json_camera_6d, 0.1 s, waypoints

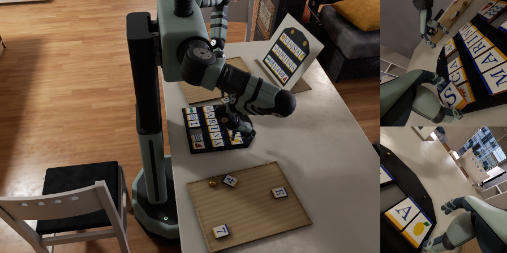R 225 47 1489, 1 68 73, 99 -13 11, 67, tips 12 -1 105, 20 79 106, 5 79 105, -8 34 55. L 180 -128 1654, 4 69 73, -54 -60 59, 51, tips 13 -7 105, 20 -71 105, 6 -71 105, -8 -36 47. Base. Camera 1170, 0 -69 -73
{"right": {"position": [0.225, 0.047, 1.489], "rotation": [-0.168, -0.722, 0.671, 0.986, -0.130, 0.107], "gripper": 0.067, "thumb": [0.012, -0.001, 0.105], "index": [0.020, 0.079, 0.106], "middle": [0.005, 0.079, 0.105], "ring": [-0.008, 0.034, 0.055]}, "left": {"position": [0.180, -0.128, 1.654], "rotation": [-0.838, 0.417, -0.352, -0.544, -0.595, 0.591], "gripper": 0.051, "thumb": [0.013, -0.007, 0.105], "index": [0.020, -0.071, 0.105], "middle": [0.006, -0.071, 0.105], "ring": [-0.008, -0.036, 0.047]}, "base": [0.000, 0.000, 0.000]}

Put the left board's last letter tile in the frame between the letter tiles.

{"right": {"position": [0.267, 0.061, 1.457], "rotation": [-0.149, -0.722, 0.676, 0.989, -0.119, 0.091], "gripper": 0.067, "thumb": [0.012, -0.001, 0.105], "index": [0.020, 0.079, 0.106], "middle": [0.005, 0.078, 0.105], "ring": [-0.008, 0.034, 0.055]}, "left": {"position": [0.187, -0.091, 1.617], "rotation": [-0.547, 0.645, -0.534, -0.835, -0.370, 0.408], "gripper": 0.037, "thumb": [0.014, -0.021, 0.104], "index": [0.019, -0.063, 0.105], "middle": [0.005, -0.063, 0.104], "ring": [-0.008, -0.035, 0.048]}, "base": [0.000, 0.000, 0.000]}
